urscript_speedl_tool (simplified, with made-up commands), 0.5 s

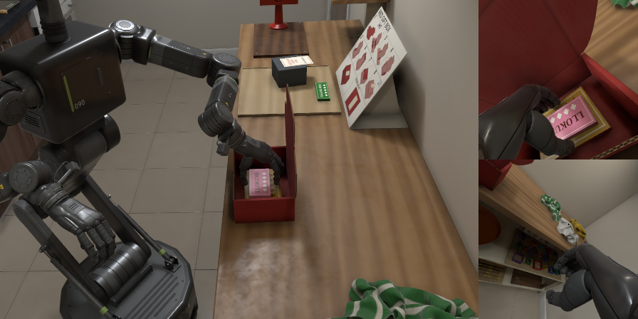R -358 791 776, 17 95 -25, 90 -25 -36, 39, tips 15 20 125, 21 74 125, 4 74 125, -13 74 122, -28 76 109. L 13 838 1068, 2 100 0, -100 2 0, 70, tips 15 -4 125, 21 -89 125, 5 -89 125, -13 -90 121, -28 -92 108. Base. Camera 1746, -3 58 81, 100 5 0

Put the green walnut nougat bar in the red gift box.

right: speedl(in_tool([0.000, 0.000, 0.000, 0.00, 0.00, 0.00]), a=5)
right: rq_move(153)
right: set_thumb([0.000, 0.000, 0.000])
right: set_index([0.000, 0.000, 0.000])
right: set_middle([0.000, 0.000, 0.000])
right: set_ring([0.000, 0.000, 0.000])
right: set_little([0.000, 0.000, 0.000])
left: speedl(in_tool([-0.150, 0.019, -0.138, -0.01, 0.00, 0.01]), a=5)
left: rq_move(69)
left: set_thumb([0.000, 0.000, 0.000])
left: set_index([0.000, 0.000, 0.000])
left: set_middle([0.000, 0.000, 0.000])
left: set_ring([0.000, 0.000, 0.000])
left: set_little([0.000, 0.000, 0.000])
set_base([0.000, 0.000, 0.000])
